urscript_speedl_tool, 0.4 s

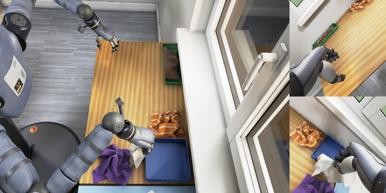R 44 933 456, 2 100 1, 100 -2 5, 0, tips 16 38 124, 22 50 126, 3 46 125, -13 47 122, -27 49 109. L -150 994 1038, 0 100 -3, -97 0 25, 56, tips 15 -12 124, 21 -82 125, 4 -82 125, -13 -83 122, -27 -85 109. Base. Camera 1846, 4 80 59, 100 -5 0

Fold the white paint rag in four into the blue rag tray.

speedl(in_tool([-0.008, 0.064, 0.050, 0.05, 0.01, 0.07]), a=5) # right
rq_move(255) # right
set_thumb([0.000, 0.000, 0.000]) # right
set_index([0.000, 0.000, 0.000]) # right
set_middle([0.000, 0.000, 0.000]) # right
set_ring([0.000, 0.000, 0.000]) # right
set_little([0.000, 0.000, 0.000]) # right
speedl(in_tool([0.000, 0.000, 0.000, 0.00, 0.00, 0.00]), a=5) # left
rq_move(106) # left
set_thumb([0.000, 0.000, 0.000]) # left
set_index([0.000, 0.000, 0.000]) # left
set_middle([0.000, 0.000, 0.000]) # left
set_ring([0.000, 0.000, 0.000]) # left
set_little([0.000, 0.000, 0.000]) # left
set_base([0.000, 0.000, 0.000])
